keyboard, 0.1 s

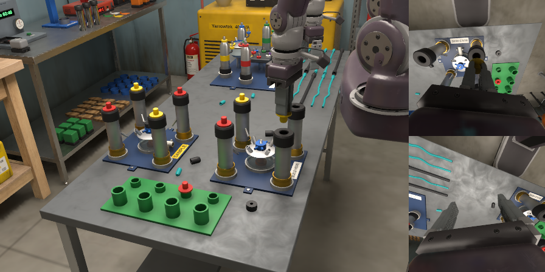R 324 450 1296, 0 100 0, 13 0 -99, 92. L 173 437 913, -1 100 0, -58 -1 -81, 14. Base. Camera 681, -3 48 87, 100 6 0

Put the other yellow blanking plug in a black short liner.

L> x6
